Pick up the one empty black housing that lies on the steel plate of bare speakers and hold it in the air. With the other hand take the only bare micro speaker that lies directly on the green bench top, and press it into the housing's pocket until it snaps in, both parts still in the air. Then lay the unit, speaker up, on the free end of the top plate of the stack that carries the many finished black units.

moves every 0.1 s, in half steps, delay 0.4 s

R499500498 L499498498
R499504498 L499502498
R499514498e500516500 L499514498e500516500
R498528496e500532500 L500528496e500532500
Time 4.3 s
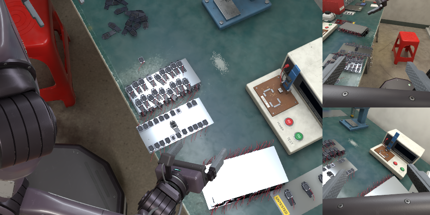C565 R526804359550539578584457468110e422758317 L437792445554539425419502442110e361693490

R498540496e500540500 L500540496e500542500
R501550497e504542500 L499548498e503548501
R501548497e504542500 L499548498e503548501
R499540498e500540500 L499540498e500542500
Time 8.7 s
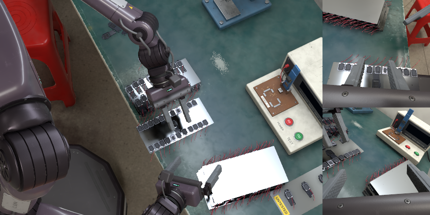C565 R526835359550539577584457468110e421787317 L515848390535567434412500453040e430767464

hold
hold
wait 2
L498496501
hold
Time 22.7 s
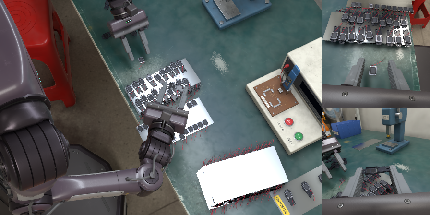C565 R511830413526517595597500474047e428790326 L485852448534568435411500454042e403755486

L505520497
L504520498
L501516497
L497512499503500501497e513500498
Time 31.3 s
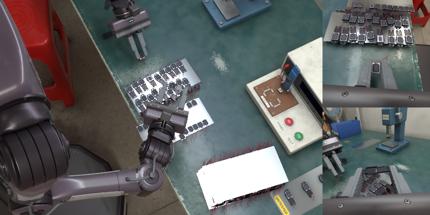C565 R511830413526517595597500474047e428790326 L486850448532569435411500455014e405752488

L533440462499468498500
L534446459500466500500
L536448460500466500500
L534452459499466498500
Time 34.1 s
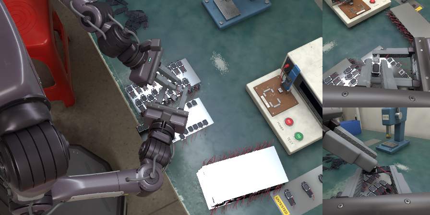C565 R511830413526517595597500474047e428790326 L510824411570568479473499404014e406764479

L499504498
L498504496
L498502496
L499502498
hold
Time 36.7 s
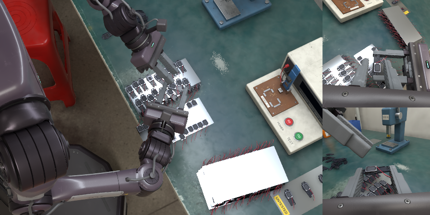C565 R511830413526517595597500474047e428790326 L509820415560568457469470410026e403759484

L497502504469508515500
L497504504470508516500
L497504504470508516500
L497504504471506514500
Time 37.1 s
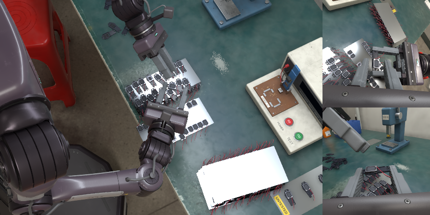C565 R511830413526517595597500474047e428790326 L508820417550562439470446421026e405758484

L496506502471506514500
L496506502469508515500
L499506503469508515500
L501506502469508515500
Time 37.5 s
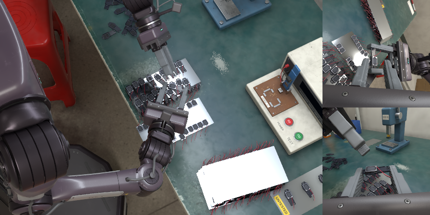C565 R511830413526517595597500474047e428790326 L508821418539550423473426438026e411759481

L498506501470508516500
L498506501470506516500
L500506500469506515500
L500506500471506514500
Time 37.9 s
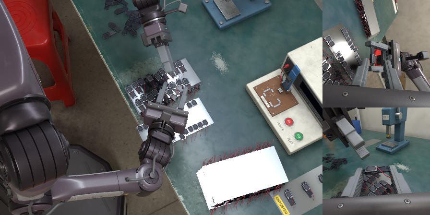C565 R511830413526517595596500474047e428790326 L507823419529534411480411459026e421760477

L504506498471506514500
L505508487475506512500
L505508473480506509500
L502510462489502505500
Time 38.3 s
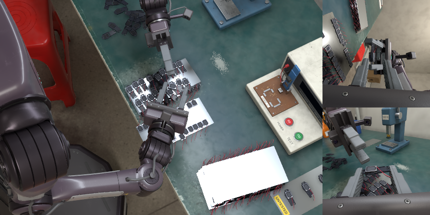C565 R511830413526517595596500474047e427790326 L508824420521515403490402483026e437759466

L500506458496500502500
L501502466
L500500473e506504484
L499498485
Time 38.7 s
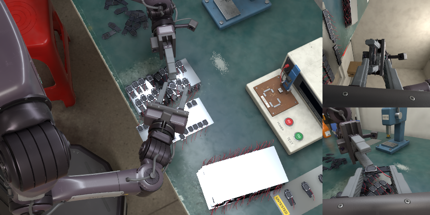C565 R511830412526517595597500474047e427790326 L509827416516500401499400500026e444763452

hold
hold
L496498500500500500474
hold
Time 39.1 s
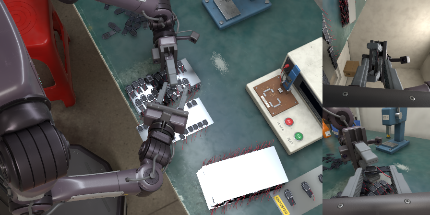C565 R511830412526517595597500474047e427790326 L510828409516499401499400501026e445763450

L496496497
hold
hold
hold
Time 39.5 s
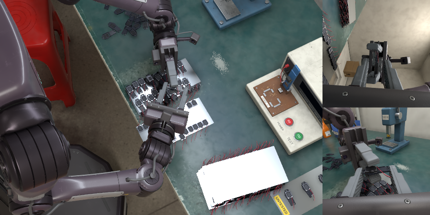C565 R511830412526517595597500474047e427790326 L510828409516499401499400501026e445763450

hold
hold
hold
hold
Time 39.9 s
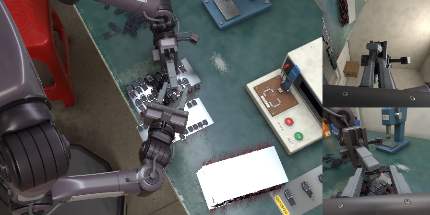C565 R511830412526517595597500474047e427790326 L510828409516499401499400501004e445763450

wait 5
L496496500
hold
hold
L497496499500500500526
hold
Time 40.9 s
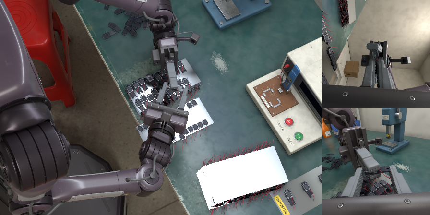C565 R511830412526517595597500474047e427790326 L510828409516499401499400501003e445763450

hold
hold
hold
hold
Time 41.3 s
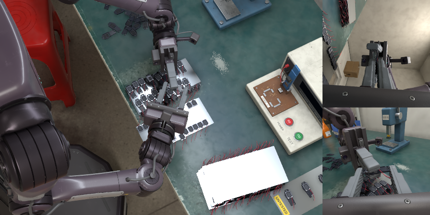C565 R511830412526517595597500474047e428790326 L510827409516499401498400501010e445763450

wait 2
L496498500
L493496514
L491494531
L488488545505498497500
L488482548513496494500
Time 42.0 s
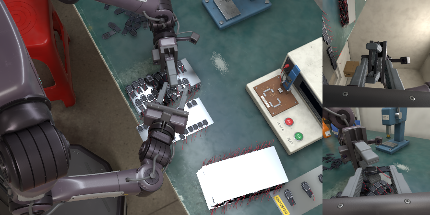C565 R511830412526517595597500474047e427790326 L510827409516499401499400501029e445763450

L491482533520494491500
L491486509527494487500
L493488495530494484500
L493488495532494483500
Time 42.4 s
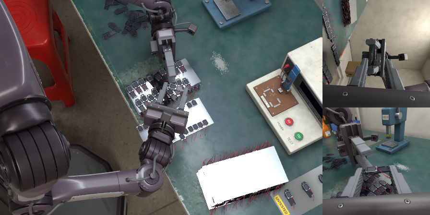C565 R511830412526517595597500474047e427790326 L508825419518503402497400496029e443760458

L496490495534494484500
L498488496534492484500
L501490493532492483500
L501490493532492483500
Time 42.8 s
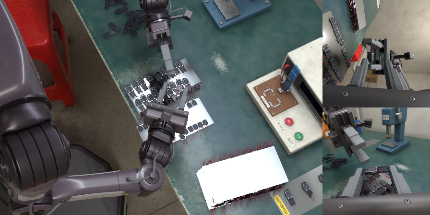C565 R511830412526517595597500474047e427790326 L507823419524522406486404474029e428762471

L501490493532492484500
L500490491532492484500
L500492491532492483500
L498494492532492483500
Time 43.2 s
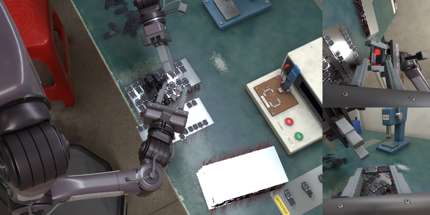C565 R511830413526517595597500474047e428790326 L507821419534542416476417450029e413765476

L500494491532492484500
L502494490532492484500
L502496490530492484500
L502498490530492484500
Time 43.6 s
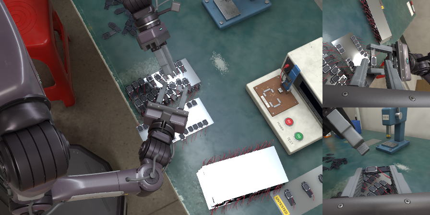C565 R511830413526517595597500474047e428790326 L507820418545556430471436429029e404764479

L502500490532492484500
L503502488532492484500
L506504484532492483500
L507510481532492483500
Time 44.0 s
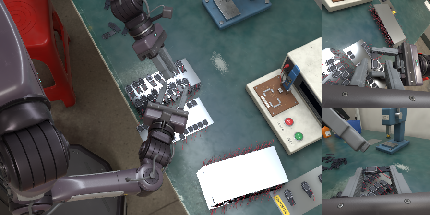C565 R511830413526517595597500474047e428790326 L508819416556565448469458414029e400764480

L507516483532494484500
L506518484529494486500
L500520491516496492500
L498518496
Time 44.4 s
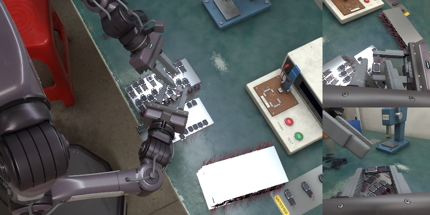C565 R511830413526517595597500474047e428790326 L510821413567567469471485405029e399767478

L499510498
L499502498
hold
L497500499500500500497
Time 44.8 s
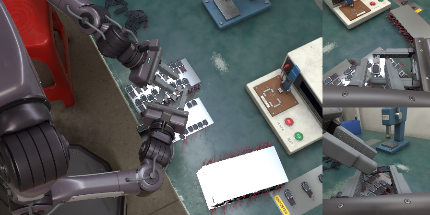C565 R511830412526517595597500474047e428790326 L510825411572566480473500404029e400770475

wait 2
L500498500
hold
L499498498502500499497
hold
